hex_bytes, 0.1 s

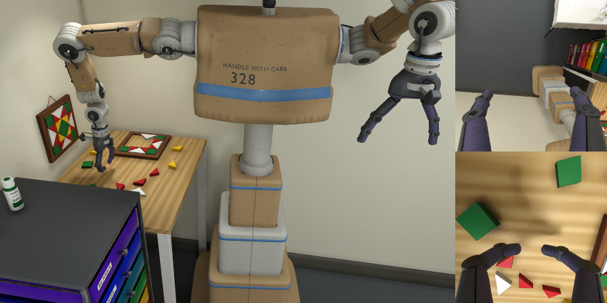R -446 787 1133, 0 100 0, 17 0 99, 30, tips 0 -23 130, 0 23 131. L 369 360 650, 0 100 0, -100 0 3, 126, tips 0 75 146, 0 -74 147. Base. Camera 840, 1 53 85, 100 -3 0

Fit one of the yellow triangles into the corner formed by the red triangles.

8A96C77FE8017FF6C5C36800800800800800800800800800800800800000800800800800800800800800800
